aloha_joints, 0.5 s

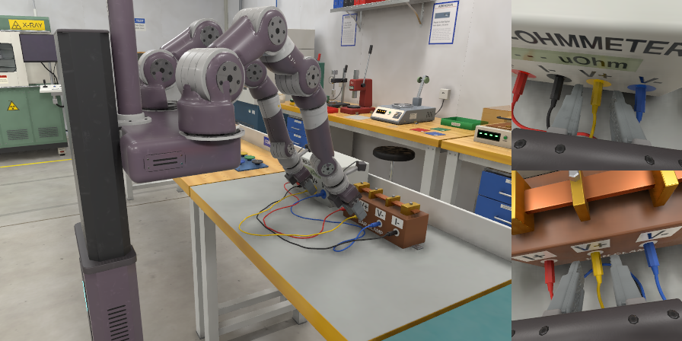R joints -17 57 56 46 -144 19 -19, 574 -76 54, 61 -1 -79, -2 -100 0, 36. L joints -6 57 57 48 -148 24 -33, 580 180 52, 63 15 -76, -1 -98 -20, 36. Torso joints 858. Base. Camera -217 -887 526, 45 84 -30, 88 -47 0
[-0.110, 0.998, 0.994, 0.836, -2.582, 0.420, -0.574, 0.39, -0.298, 0.996, 0.983, 0.803, -2.516, 0.336, -0.340, 0.38, 0.858, 0.000, 0.000, 0.000]

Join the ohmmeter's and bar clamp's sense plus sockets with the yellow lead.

[-0.127, 0.659, 1.154, 1.063, -2.611, 0.463, -0.524, 0.39, -0.323, 0.660, 1.149, 1.012, -2.534, 0.373, -0.294, 0.38, 0.858, 0.000, 0.000, 0.000]
